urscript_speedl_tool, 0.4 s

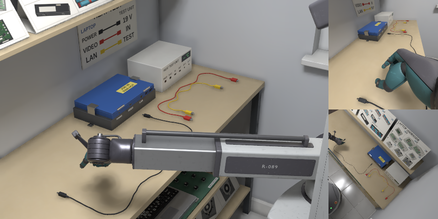R -275 954 1284, -58 77 26, 52 10 85, 18, tips 15 21 122, 15 74 123, 7 36 87, -9 32 78, -19 32 71. Base. Camera 1074, -1 51 86, 100 2 0

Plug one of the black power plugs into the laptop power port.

speedl(in_tool([-0.064, -0.150, 0.128, -0.20, 0.22, -0.13]), a=5)
rq_move(205)
set_thumb([0.000, 0.000, 0.000])
set_index([0.000, 0.000, 0.000])
set_middle([0.000, 0.000, 0.000])
set_ring([0.000, 0.000, 0.000])
set_little([0.000, 0.000, 0.000])
set_base([0.000, 0.000, 0.000])
